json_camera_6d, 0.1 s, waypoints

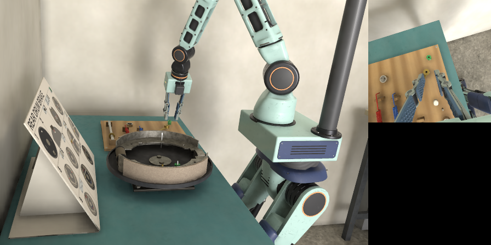R -51 -33 1507, -17 79 59, 97 2 26, 30. Base. Camera 514, 9 -94 -32
{"arm": {"position": [-0.051, -0.033, 1.507], "rotation": [-0.191, -0.614, 0.766, 0.966, 0.020, 0.257], "gripper": 0.030}, "base": [0.000, 0.000, 0.000]}

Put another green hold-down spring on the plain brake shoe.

{"arm": {"position": [-0.055, -0.037, 1.555], "rotation": [-0.189, -0.663, 0.724, 0.965, 0.013, 0.263], "gripper": 0.030}, "base": [0.000, 0.000, 0.000]}
